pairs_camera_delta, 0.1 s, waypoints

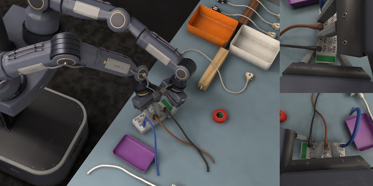R 55 91 1848, 30 77 56, -72 57 -39, 28. L 99 60 1909, -33 67 67, -62 -68 39, 76. Camera 1676, 5 -52 -85

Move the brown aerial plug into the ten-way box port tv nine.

R: position x=+0 y=+0 z=+0 grip=-28 | L: position x=+0 y=+0 z=+0 rotation rx=+0.5 ry=+0.2 rz=-0.2 grip=-40
